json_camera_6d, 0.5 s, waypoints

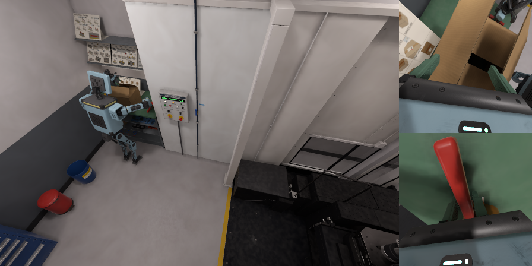R -809 -400 2623, 5 48 88, -97 -19 16, 30. L -1230 -768 2438, 52 53 66, 6 76 -65, 110. Base. Camera 2589, 0 -66 -75
{"right": {"position": [-0.809, -0.400, 2.623], "rotation": [-0.243, 0.857, -0.455, -0.969, -0.190, 0.159], "gripper": 0.030}, "left": {"position": [-1.230, -0.768, 2.438], "rotation": [0.850, -0.380, -0.365, 0.058, 0.756, -0.652], "gripper": 0.110}, "base": [0.000, 0.000, 0.000]}

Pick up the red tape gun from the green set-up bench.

{"right": {"position": [-0.809, -0.416, 2.604], "rotation": [-0.244, 0.857, -0.455, -0.969, -0.191, 0.160], "gripper": 0.000}, "left": {"position": [-1.230, -0.768, 2.438], "rotation": [0.850, -0.380, -0.365, 0.058, 0.756, -0.652], "gripper": 0.110}, "base": [0.000, 0.000, 0.000]}
